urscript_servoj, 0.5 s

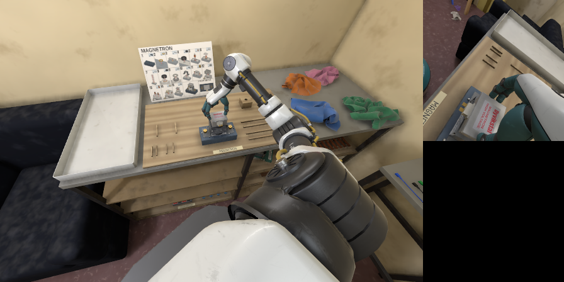R joints 22 51 93 81 -98 -50, 432 -419 167, -10 -5 -99, 46 88 -9, 59, tips 16 11 125, 24 85 125, 6 85 125, -10 43 56, -22 42 51. Torso joints 442. Base. Head -41 53. Camera 48 -54 677, 45 -39 -80, -65 -76 0
servoj([0.3865, 0.8927, 1.6208, 1.4154, -1.7154, -0.8764])
rq_move(98)
set_thumb([0.016, 0.011, 0.125])
set_index([0.024, 0.085, 0.125])
set_middle([0.006, 0.085, 0.125])
set_ring([-0.010, 0.043, 0.056])
set_little([-0.022, 0.042, 0.051])
set_torso([0.442])
set_base([0.000, 0.000, 0.0000])
set_head([-0.7102, 0.9264])

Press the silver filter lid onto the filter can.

servoj([0.3774, 0.8911, 1.6227, 1.4028, -1.7064, -0.8848])
rq_move(87)
set_thumb([0.016, 0.008, 0.125])
set_index([0.024, 0.088, 0.125])
set_middle([0.006, 0.089, 0.125])
set_ring([-0.011, 0.042, 0.056])
set_base([0.000, 0.000, 0.0002])
set_head([-0.7091, 0.9260])
